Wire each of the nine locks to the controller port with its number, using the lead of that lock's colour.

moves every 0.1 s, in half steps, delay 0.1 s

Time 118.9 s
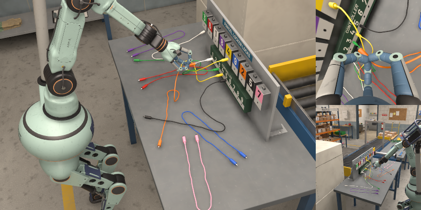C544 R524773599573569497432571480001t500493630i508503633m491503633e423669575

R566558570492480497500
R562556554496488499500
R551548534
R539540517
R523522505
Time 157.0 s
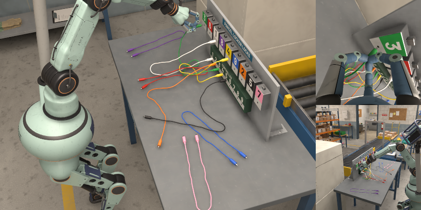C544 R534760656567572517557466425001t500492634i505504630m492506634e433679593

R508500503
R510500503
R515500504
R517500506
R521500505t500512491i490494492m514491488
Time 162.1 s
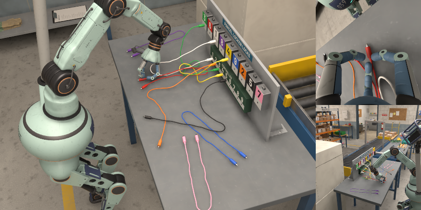C544 R469804615464582455551557564017t500484632i514508633m486508632e444693601

R498508498500502500500
R498504498500518500500m500500501
R500504498500536500500
R500504498500544500500m500500501
R500504498500542500500i495499500m504498501
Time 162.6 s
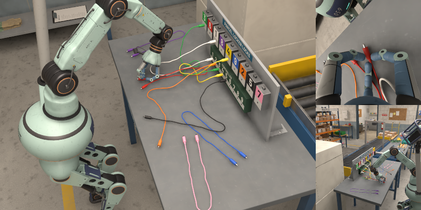C544 R468805615456582464564557552016t500484632i514506632m487507632e447693599

R500502500498526500500
R500502500i495499500m504498500
Ri495499500m505498500
Ri495499500m505498500
Ri499501500m501500500
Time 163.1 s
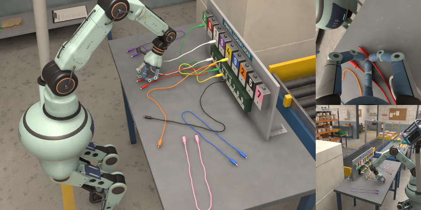C544 R468805615452582469569557544008t500484632i509504633m491504633e448694598

Rt500505498i494498496m506497496
Rt500506498i493497495m507497495
Rt500505498i492497495m507497495
Rt500504498i491497494m508496494
Rt500504499i491496494
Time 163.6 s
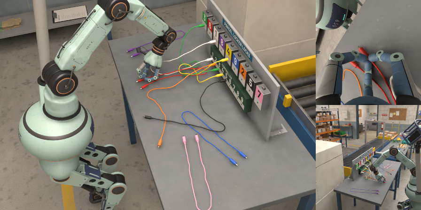C544 R468805615452582469569557544004t500489630i509503633m492503633e448694598

Rt500503499i490497493m510496493
Ri489496493m511496493
Rt500503499i488496492m512496492
R500496500502500500500t500504498i487496491m512495491
R504470501509492495500t500505498i486495490m513495490
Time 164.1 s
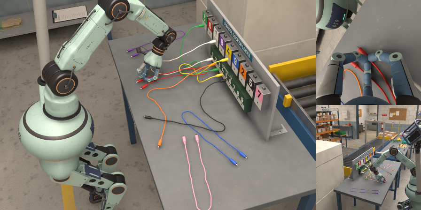C544 R468805615452582469569557544002t500491629i509502633m492502633e448694598

R508444503519482487500m514495490
R517430506530466484500t500506497i485494489m515494489
R525434509538452481500t500505498i486495490m514495490
R532442512538444479500
R536448513533440477500t500505497
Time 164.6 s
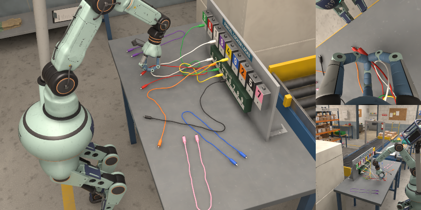C544 R473791616472594480558533574001t500492630i508502634m492502633e437681590

R540452515529436476500t500506497i485494489m515494489
R542458515525434475500t500505497m514494489
R544462514521434473500t500506496i484494487m516493487
R545466516515434474500t500508495i482493486m517492486
R547468518510434472500t500509494i481492484m519492484
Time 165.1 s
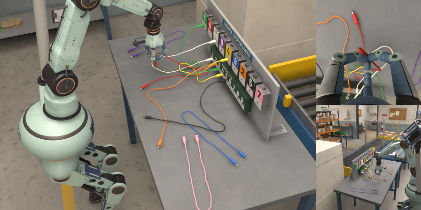C544 R485779621502600496507504600001t500492630i508502634m492502634e424671582

R549468518506432469500
R548470516500432468500m519491484
R549472518498432468500
R551476520494436469500
R553476519489436465500
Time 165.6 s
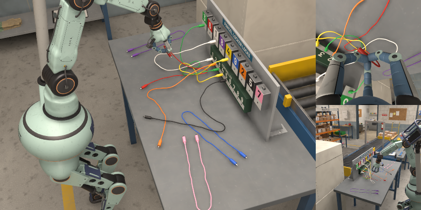C544 R501771626531595509443512581000t500492630i508502634m492502634e419669578

R553476519483436464500
R555476521479436464500
R555478521477440465500
R557480521475442465500
R559482520471444465500
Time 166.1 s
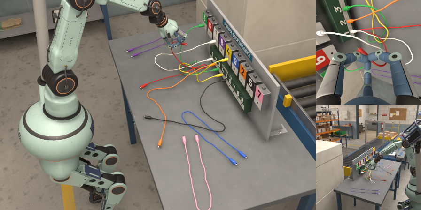C544 R515765631551584515418543538000t500492630i508502634m492502634e420669579

R563482522467446464500
R563484522467450466500
R559486520470456470500
R553490517479472479500
R546494514490486485500
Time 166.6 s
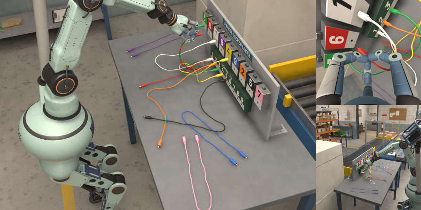C544 R533760637567572520430570483000t500492630i508502634m492502634e428673583

R529496508t500507495i482493486m517492486
R508498503500500498500t500505497i485494489m515494489
hold
Ri485494488
R502502500t500506496
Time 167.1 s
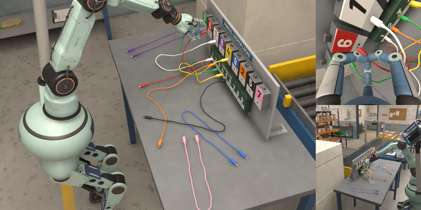C544 R537759639569570520433572480001t500492631i508502634m492502634e430675584

R504506497497502504500
R506508497493502509500
R506508501491502511500
R506506501491502511500
R506502503
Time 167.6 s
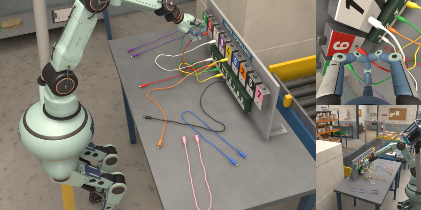C544 R538761638564575515428566478001t500492631i508502634m492502634e432676586

R506500503
R506502503
R510500503
R515500504500498498500
R519498506501498496500t500506496i484494488m516493488
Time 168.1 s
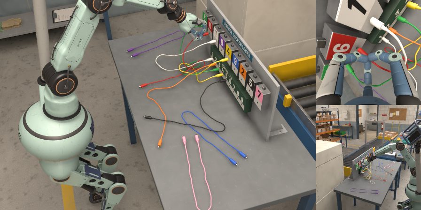C544 R540762639563577514427564477000t500492631i508502634m492502634e434678587

R521498507503500494500t500507495i482492486m517492486
R525498507t500508495i481491484m518490484
R527498509501500496500t500508494i480490483m519489483
R527498509i480489483
R521502505
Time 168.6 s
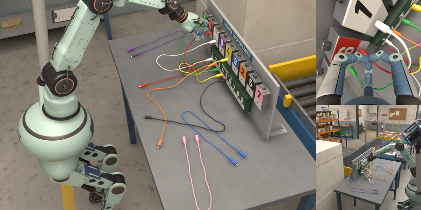C544 R542761640565574515429567477000t500495630i508505634m492505634e435679588

hold
hold
R508504503500498500500t500505495i482489485m518489485
R500504500500498502500t500500499i490494492m510494492
R500502498t500492502i502501497m498501497
R500498498t500490503i506504499m494504499
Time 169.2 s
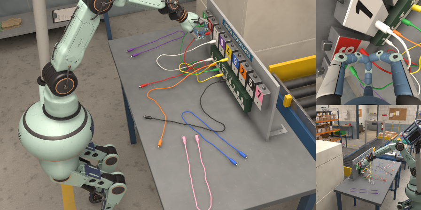C544 R542761640565575516429566477000t500493630i508504634m492504634e435679587

R498490498500500498500i506506499m493505499
R490480497502500498500t500494502
R481468494502500498500t500498500i502502500m498501500
R473462491502500498500
R458466485506506503500t500501500
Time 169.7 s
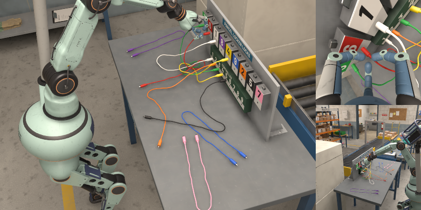C544 R540757639565574516430567477018t500483633i514509632m485508632e432676586

R445476481513516510500i500499500
R438488476523532519500
R438498472532546528500
R442508471532554532500
R446516471528558533500
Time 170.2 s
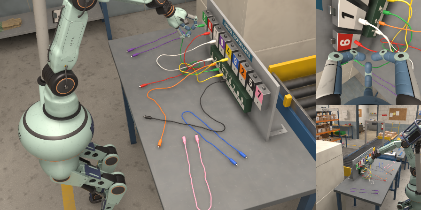C544 R523752633558580515419557511017t500484633i514508632m486508632e420669578

R448522475525560533500
R452524476522560531500
R456528475518562532500
R458530473516564532500
R458530475512564529500
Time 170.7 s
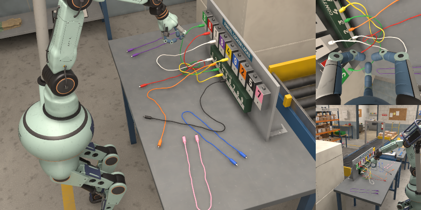C544 R511758626541591507427529562017t500484633i514508632m486508632e418668577

R460532475508564527500
R461534477504566528500
R463534477500566528500
R463536477497566527500
R465538476493566525500
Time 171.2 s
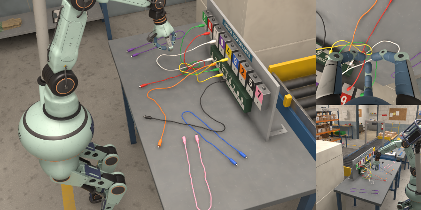C544 R499767619517598495472510596017t500484633i514508632m486508632e422670579

R465540478489566524500
R465540478485566522500
R467542478481566521500
R467544478476566519500
R467548478472564520500
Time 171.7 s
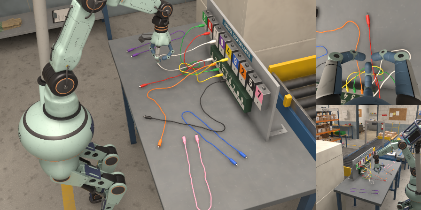C544 R488777613489598482530521593017t500484633i514508632m486508632e431675584

R469550480468560518500
R471552482466554517500
R476548483470546516500
R480548484478532513500
R486542488485516510500
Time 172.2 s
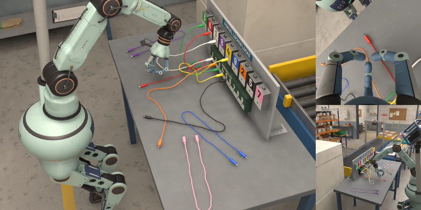C544 R479790607460586469566551556017t500484633i514508632m486508632e444686591

R491524495493504507500
R496510499
hold
hold
R483514496500506500500
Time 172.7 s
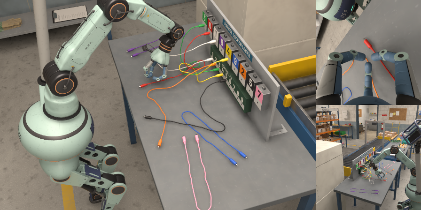C544 R477796606453582466566558547017t500484633i514508632m486508632e448691593

R465528495500512498500
R467532492500512498500
R477530495502510500500
R487524496502508500500
R494518497500506500500
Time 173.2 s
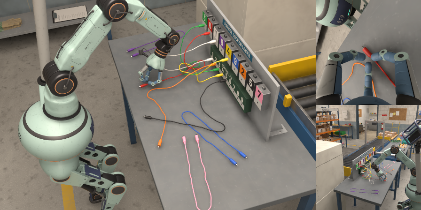C544 R471802605451582470570557542017t500484633i514508632m486508632e448691592

R496512499
R498508500
R500504500
Rt500505500i496499501m504498501
hold
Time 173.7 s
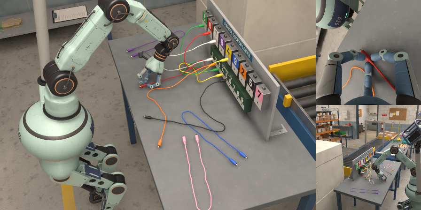C544 R470805604450582472572557540016t500484633i514507632m486507632e449692592

Rt500499500i496499501m504499501
Rt500499500i495498500m501500500
Ri495497500
Ri499500499m502500498
Rt500504498i496498496m507498496
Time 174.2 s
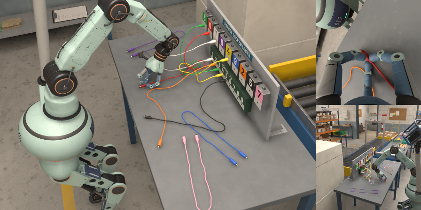C544 R470805604450582472572557540011t500485633i509505633m488506633e449692592

hold
hold
Rm505498497
hold
hold
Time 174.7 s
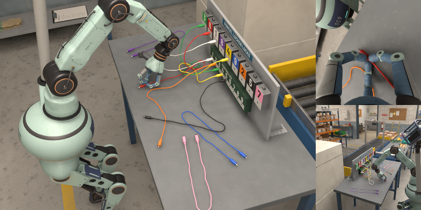C544 R470805604450582472572557540007t500487631i509504632m490505632e449692592

R500488470500508500500
R500468439500516498500
R505442419499522492500t500502499i495498497m505498497
R513428416500526484500t500502499i494497496m506498496
R515434431496538472500t500502499i493497496m507497496
